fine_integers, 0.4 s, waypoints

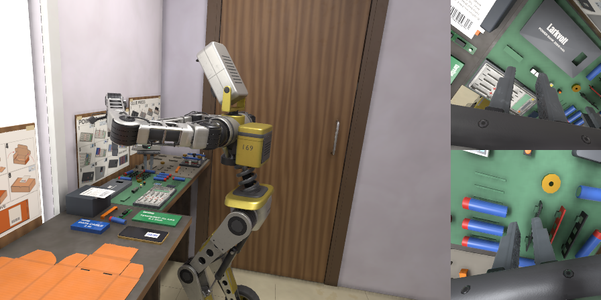R 468 22 67, 0 0 -100, 77 64 0, 16. L 440 280 202, 0 0 -100, 65 -76 0, 27. Base. Camera -417 1194 515, 36 -90 -23, -92 -39 7
46775,2200,6743,13286,28459,42,1624,44014,28046,20180,-29498,-10790,8,2688,0,0,0

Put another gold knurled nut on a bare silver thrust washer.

46912,2739,6653,13739,28248,17,1624,44019,28016,20140,-29508,-10774,-32,2688,-1,-1,-13
